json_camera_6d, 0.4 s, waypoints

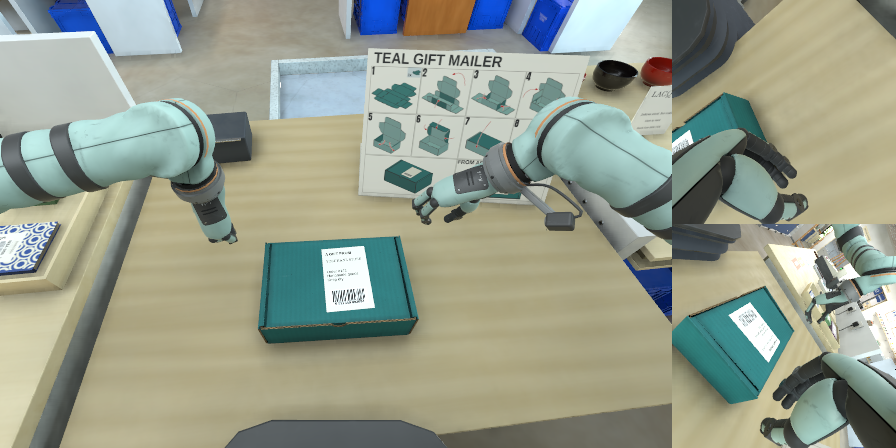R 163 -10 497, 1 41 91, -100 -2 2, 20, tips 13 23 104, 17 56 105, 3 57 105. L -194 -7 527, -19 -3 98, -34 -93 -10, 17, tips 13 -23 105, 18 -53 106, 3 -53 106. Base. Head 0 45. Camera 547, 0 -60 -80
{"right": {"position": [0.163, -0.010, 0.497], "rotation": [-0.029, 0.910, -0.414, -0.999, -0.021, 0.025], "gripper": 0.020, "thumb": [0.013, 0.023, 0.104], "index": [0.017, 0.056, 0.105], "middle": [0.003, 0.057, 0.105]}, "left": {"position": [-0.194, -0.007, 0.527], "rotation": [-0.920, 0.357, -0.163, -0.345, -0.934, -0.097], "gripper": 0.017, "thumb": [0.013, -0.023, 0.105], "index": [0.018, -0.053, 0.106], "middle": [0.003, -0.053, 0.106]}, "base": [0.000, 0.000, 0.000], "head": [0.000, 0.780]}

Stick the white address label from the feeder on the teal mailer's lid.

{"right": {"position": [0.128, -0.001, 0.500], "rotation": [-0.005, 0.887, -0.461, -1.000, -0.004, 0.004], "gripper": 0.010, "thumb": [0.013, 0.026, 0.104], "index": [0.017, 0.053, 0.105], "middle": [0.003, 0.053, 0.105]}, "left": {"position": [-0.171, 0.009, 0.517], "rotation": [-0.782, 0.584, -0.220, -0.588, -0.807, -0.052], "gripper": 0.012, "thumb": [0.013, -0.026, 0.104], "index": [0.018, -0.050, 0.104], "middle": [0.003, -0.051, 0.105]}, "base": [0.000, 0.000, 0.000], "head": [0.001, 0.780]}
